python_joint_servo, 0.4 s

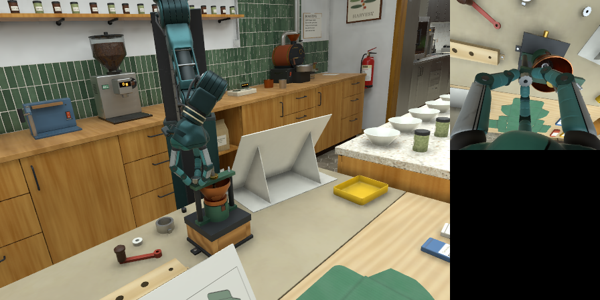R joints -13 25 89 -42 -106 -109, 517 25 1019, -1 0 -100, -29 96 0, 26, tips 0 -20 152, 20 11 152, -19 11 153. Torso joints 835. Base. Camera 1244 64 1334, -95 6 -32, 9 99 -8
arm.servo_j([-0.221, 0.436, 1.555, -0.728, -1.852, -1.903])
arm.gripper.move(0.026)
arm.move_thumb(0.000, -0.020, 0.152)
arm.move_index(0.020, 0.011, 0.152)
arm.move_middle(-0.019, 0.011, 0.153)
torso.move(0.835)
base.move(0.000, 0.000, 0.000)

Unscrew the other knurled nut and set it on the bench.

arm.servo_j([-0.221, 0.434, 1.560, -0.728, -1.853, -1.904])
arm.gripper.move(0.025)
arm.move_thumb(0.000, -0.018, 0.151)
base.move(0.000, 0.000, -0.001)
